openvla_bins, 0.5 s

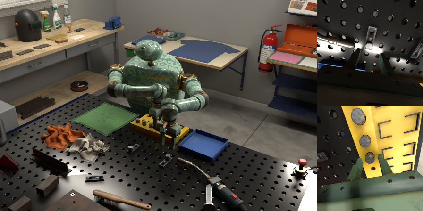R -3 111 1849, -2 89 46, 56 -38 74, 42. L 45 195 1624, -2 88 47, -83 -28 49, 50. Base. Camera 1026, 1 -88 -47

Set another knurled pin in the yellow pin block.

83 85 130 128 97 112 97 128 128 128 128 128 128 115 128 128 128
